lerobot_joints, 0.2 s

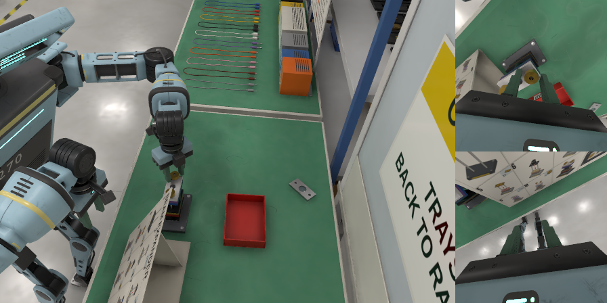R joints 118 32 -81 115 -80 99 85, 406 -107 245, 0 0 -100, -1 -100 0, 44. L joints 110 35 -87 100 -91 93 31, 500 157 158, 0 0 -100, 55 83 0, 37. Torso joints 445. Base. Camera 874 -534 1041, -20 68 -71, 95 32 4
{"right_j1.pos": 118.3, "right_j2.pos": 32.4, "right_j3.pos": -80.5, "right_j4.pos": 115.2, "right_j5.pos": -79.6, "right_j6.pos": 99.2, "right_j7.pos": 84.9, "right_grip.pos": 40, "left_j1.pos": 110.2, "left_j2.pos": 35.3, "left_j3.pos": -86.6, "left_j4.pos": 99.5, "left_j5.pos": -91.0, "left_j6.pos": 92.6, "left_j7.pos": 30.7, "left_grip.pos": 34, "t1.pos": 445.3, "forward.pos": 0.0, "left.pos": 0.0, "turn_left.pos": 0.0}

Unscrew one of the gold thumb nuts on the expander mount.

{"right_j1.pos": 118.4, "right_j2.pos": 32.4, "right_j3.pos": -80.5, "right_j4.pos": 115.2, "right_j5.pos": -79.6, "right_j6.pos": 99.2, "right_j7.pos": 84.9, "right_grip.pos": 40, "left_j1.pos": 109.9, "left_j2.pos": 35.2, "left_j3.pos": -86.3, "left_j4.pos": 99.6, "left_j5.pos": -91.3, "left_j6.pos": 92.9, "left_j7.pos": 0.8, "left_grip.pos": 34, "t1.pos": 445.3, "forward.pos": 0.2, "left.pos": -0.2, "turn_left.pos": 0.0}
